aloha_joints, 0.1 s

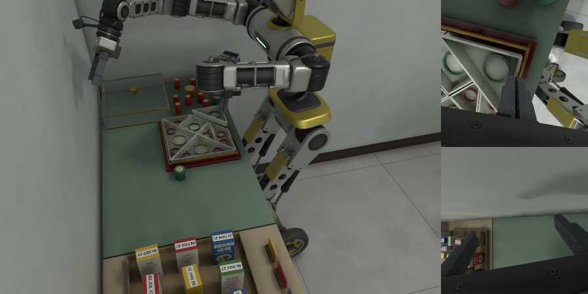R joints 105 4 -84 46 92 -66 45, 659 31 1125, 50 40 -77, 10 -91 -41, 110. L joints 94 -8 -110 118 77 -74 -148, 225 -68 835, 13 -1 -99, -99 10 -13, 2. Torso joints 376. Base. Camera 618 1032 1720, -24 -69 -68, -94 33 0
[1.644, -0.139, -1.926, 2.060, 1.348, -1.285, -2.576, 0.02, 1.827, 0.078, -1.462, 0.803, 1.609, -1.148, 0.777, 1.00, 0.376, 0.000, 0.000, 0.000]

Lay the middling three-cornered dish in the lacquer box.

[1.645, -0.134, -1.926, 2.065, 1.341, -1.283, -2.568, 0.00, 1.827, 0.079, -1.462, 0.803, 1.609, -1.148, 0.777, 1.00, 0.376, 0.000, 0.000, 0.000]
